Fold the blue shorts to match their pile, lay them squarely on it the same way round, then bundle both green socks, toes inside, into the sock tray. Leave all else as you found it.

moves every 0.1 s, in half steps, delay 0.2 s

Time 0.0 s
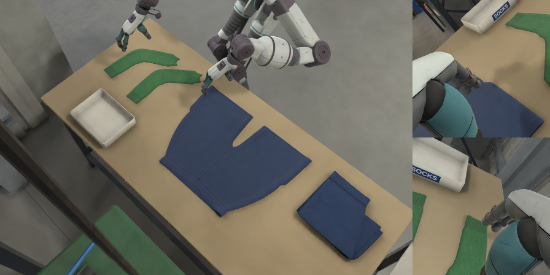C561 R404884597500600500413500452119t521486652i530630654m506630655e390852718 L506893537500600501587500549119t521513652i530370654m506370654e627888577

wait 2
B499502500
B499504500
B498506499
B498508499
B497510499
B496511499
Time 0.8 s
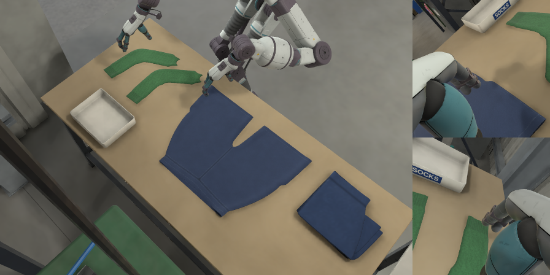C561 R405884597500600500412500452119t521486652i530630654m506630655e391852717 L507893536500600501587500549119t521513652i530370654m506370654e628888576

B496513499
B495515498
B495518498
B494519498
B493521498
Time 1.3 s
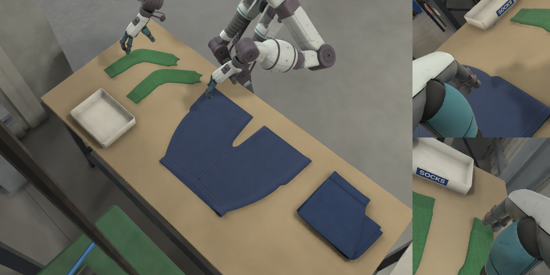C561 R409884593500600500412500452119t521486652i530630654m506630655e396852714 L511893532500600501588500548119t521513652i530370654m506370654e632888571

B493522498
B492524498
B492526498
B491527497
B491529497
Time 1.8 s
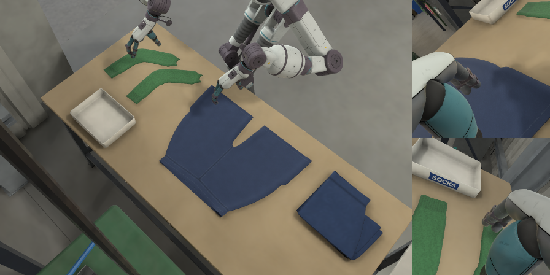C561 R418884585500600500412500453119t521486652i530630654m506630655e404852707 L519893524500600501588500548119t521513652i530370654m506370654e640888563

B491530497
B490532497
B490533497
B489534496
B489535496
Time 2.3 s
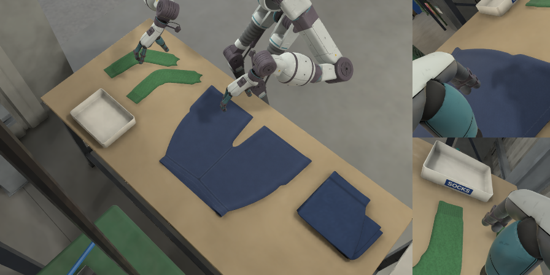C561 R427884577500600500411500454119t521486652i530630654m506630655e416852698 L528893514500600501588500547119t521513652i530370654m506370654e650888551

B488537496
B488538497
B488539496
B488539496
B488540496
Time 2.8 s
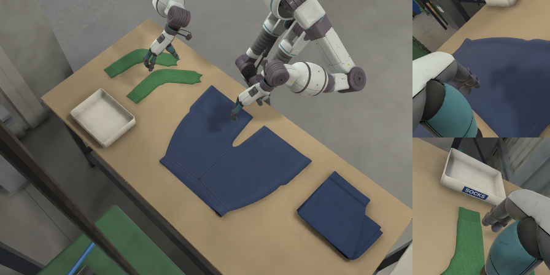C561 R441884564500600500411500455119t521486652i530630654m506630655e430852686 L541893500500600501589500546119t521513652i530370654m506370654e662888536

B487541496
B487542496
B487542496
B487543496
B486543496
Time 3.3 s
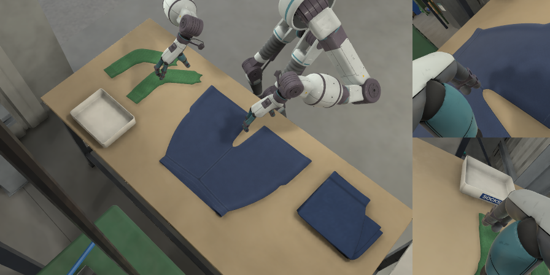C561 R455884550500600500410500456119t521486652i530630654m506630655e446852673 L554893485500600501590500544119t521513652i530370654m506370654e676888520

B486543496
B486543496
B487544495
B487544495
B486544495
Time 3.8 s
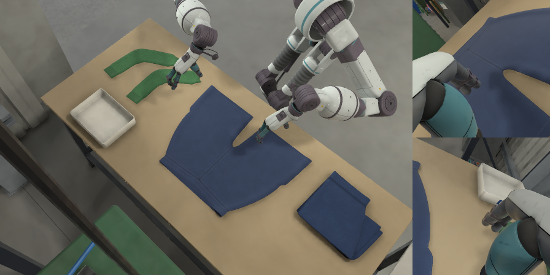C561 R470884536500600500410500457119t521486652i530630654m506630655e463852658 L568893469500600501590500543119t521513652i530370654m506370654e690888502

B486543496
B486543496
B487543496
B487543496
B487542496
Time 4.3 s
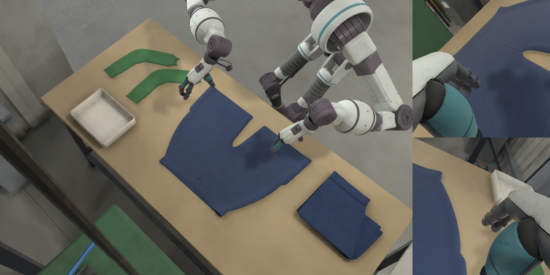C561 R485884521500600500409500459119t521486652i530630654m506630655e479852644 L582893453500600501591500541119t521513652i530370654m506370654e704888484

B487541496
B487541496
B487540496
B488539496
B488538496
